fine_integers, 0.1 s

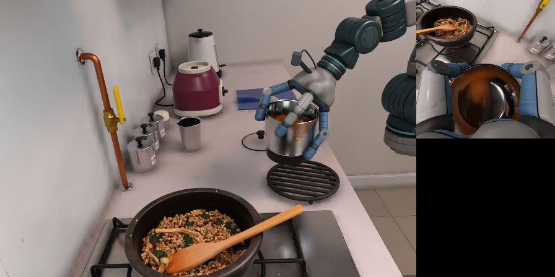R 560 58 168, 66 26 -71, -11 -90 -43, 116, tips 0 -55 155, 55 0 156, 0 80 158, -81 0 158. Camera 664 766 520, 8 -89 -45, -100 -4 -8
56041,5769,16845,-25708,3622,-9386,11591,0,-5479,15498,5489,0,15571,0,8013,15799,-8116,0,15769

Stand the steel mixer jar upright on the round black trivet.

53535,3870,13126,-25675,4562,-8784,10118,0,-2109,14651,507,0,13821,0,1831,14945,-1940,0,15042
